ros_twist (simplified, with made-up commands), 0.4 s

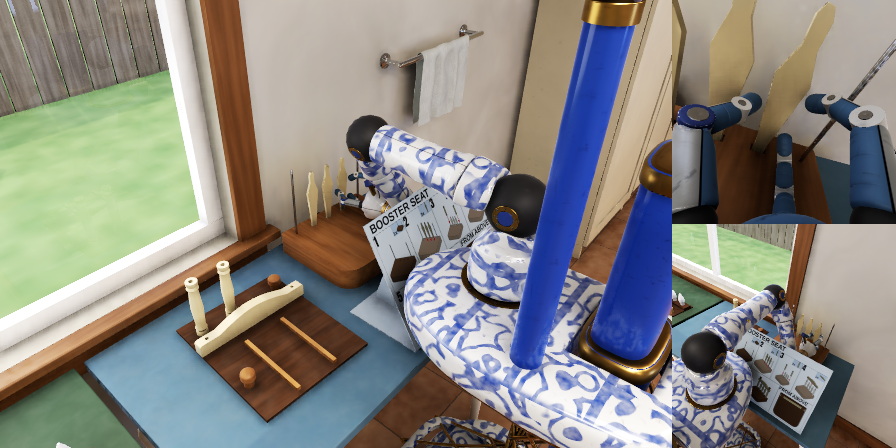R 617 -171 128, 100 -5 1, -5 -99 -10, 49, tips 0 -33 147, 27 17 146, -28 17 146. Base. Camera -248 779 867, 58 -60 -55, -73 -68 -3

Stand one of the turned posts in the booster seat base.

twist: {linear: {x: -0.052, y: -0.004, z: 0.003}, angular: {x: -0.09, y: 0.00, z: -0.69}}
gripper: {position: 0.050}
thumb: {thumb_x: 0.000, thumb_y: 0.000, thumb_z: 0.000}
index: {index_x: 0.000, index_y: 0.000, index_z: 0.000}
middle: {middle_x: 0.000, middle_y: 0.000, middle_z: 0.000}
cmd_vel: {linear: {x: 0.000, y: 0.000}, angular: {z: 0.000}}
